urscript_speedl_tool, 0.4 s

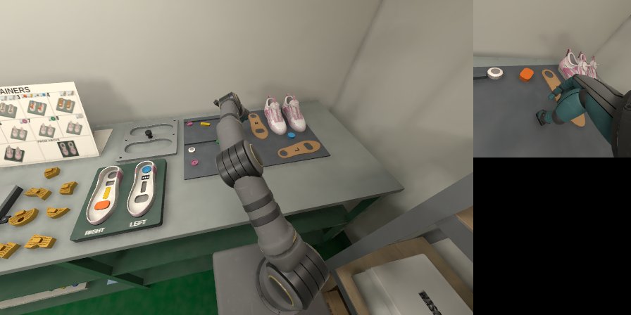R 14 510 680, -16 96 21, 73 -3 68, 18, tips 13 18 105, 13 60 106, 5 36 63. Base. Head -12 48. Camera 1391, 0 74 67, 100 0 0

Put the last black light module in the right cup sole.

speedl(in_tool([-0.040, -0.012, -0.002, -0.29, 0.25, 0.97]), a=5)
rq_move(199)
set_thumb([0.000, 0.000, 0.000])
set_index([0.000, 0.000, 0.000])
set_middle([0.000, 0.000, 0.000])
set_base([0.000, 0.000, 0.000])
set_head([0.00, 0.00])
